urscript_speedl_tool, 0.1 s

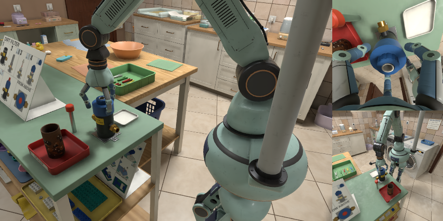R -214 415 702, 0 100 0, 100 0 9, 85, tips 0 -50 146, 44 25 146, -44 25 147. Base. Camera 1391, 3 52 86, 100 -5 0

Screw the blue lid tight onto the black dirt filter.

speedl(in_tool([0.000, 0.000, 0.000, 0.00, 0.00, -1.59]), a=5)
rq_move(102)
set_thumb([0.000, 0.000, 0.000])
set_index([0.000, 0.000, 0.000])
set_middle([0.000, 0.000, 0.000])
set_base([0.000, 0.000, 0.00])
